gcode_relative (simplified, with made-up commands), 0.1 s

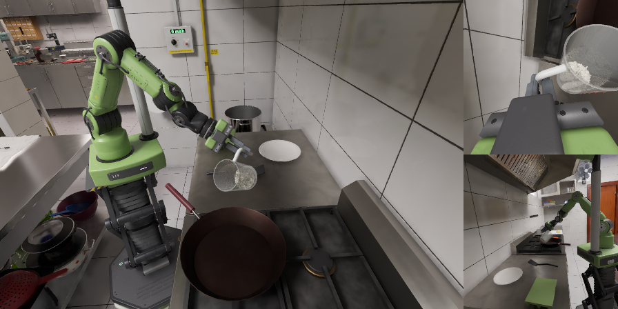R 437 393 281, 54 65 -53, 4 -65 -76, 11. Camera 986 81 672, -76 36 -54, 45 89 -4

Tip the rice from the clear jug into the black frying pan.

G91 G1 X19.0 Y-6.3 Z-0.5 A3.6 B1.5 C1.0 S0.2
